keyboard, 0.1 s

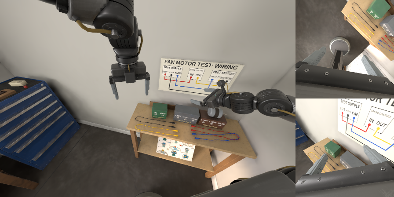R 317 378 469, -36 47 81, 80 -29 52, 110. L -64 246 317, 0 100 0, 98 0 22, 110. Camera 771, 0 65 76, 100 0 0

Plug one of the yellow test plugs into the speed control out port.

R> d7 f6 s3 i2 e4 j1
